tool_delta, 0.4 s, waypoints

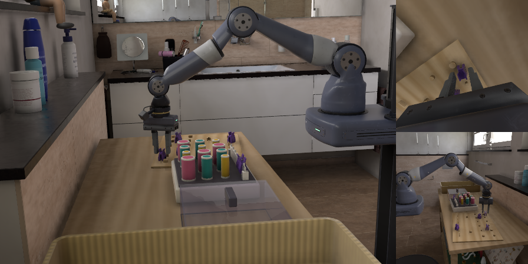R -135 432 1574, 0 100 0, -95 0 30, 32. Base. Camera 1256, -1 23 97, 100 3 0

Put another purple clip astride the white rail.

R501500501499501500480 B500500500
